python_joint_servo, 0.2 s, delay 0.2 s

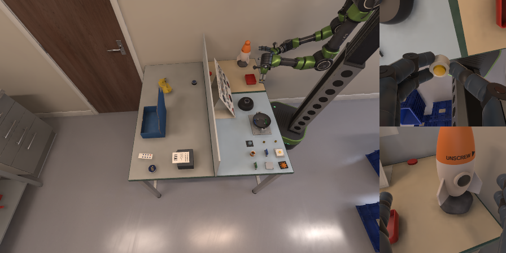R joints -17 -14 77 105 -39 -18, 501 -31 961, 94 23 -26, 24 -97 0, 126, tips 0 -75 146, 12 74 147, -12 74 147. L joints 21 -5 99 35 -107 86, 389 292 965, -13 5 -99, 13 -99 -7, 16, tips 0 15 145, 12 -18 145, -12 -18 146. Torso joints 836. Base. Camera 351 1461 2003, 29 -44 -85, -88 -47 -5
right.servo_j([-0.290, -0.237, 1.348, 1.833, -0.681, -0.322])
right.gripper.move(0.126)
right.move_thumb(0.000, -0.075, 0.146)
right.move_index(0.012, 0.074, 0.147)
right.move_middle(-0.012, 0.074, 0.147)
left.servo_j([0.372, -0.080, 1.733, 0.610, -1.869, 1.500])
left.gripper.move(0.016)
left.move_thumb(0.000, 0.015, 0.145)
left.move_index(0.012, -0.018, 0.145)
left.move_middle(-0.012, -0.018, 0.146)
torso.move(0.836)
base.move(0.000, 0.000, 0.000)

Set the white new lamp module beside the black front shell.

left.servo_j([0.369, -0.068, 1.610, 0.594, -1.776, 1.437])
left.gripper.move(0.002)
left.move_thumb(0.000, 0.003, 0.141)
left.move_index(0.012, -0.006, 0.141)
left.move_middle(-0.012, -0.008, 0.142)
